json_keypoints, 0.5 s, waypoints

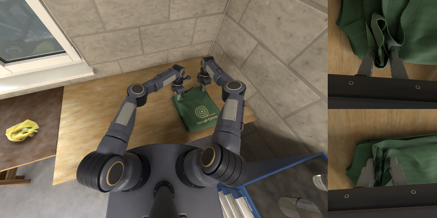R 627 -330 829, -19 -7 -98, -91 -35 21, 26. L 554 -130 831, -19 -6 -98, -92 -35 20, 26. Base. Head -2 61. Camera 40 -4 1580, 48 -2 -88, -4 -100 0
{"right": {"points": [650.3, -322.0, 946.8, 648.0, -322.3, 824.7, 606.1, -338.2, 834.1]}, "left": {"points": [576.7, -122.2, 948.6, 532.5, -137.8, 835.7, 574.6, -122.0, 826.4]}, "base": [0.0, 0.0, 0.000], "head": [-0.042, 1.064]}

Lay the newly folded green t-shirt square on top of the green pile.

{"right": {"points": [647.1, -322.8, 950.9, 683.6, -308.7, 831.4, 613.7, -335.3, 830.3]}, "left": {"points": [571.2, -123.8, 953.3, 539.0, -136.1, 832.4, 609.1, -109.7, 834.3]}, "head": [-0.044, 1.063]}
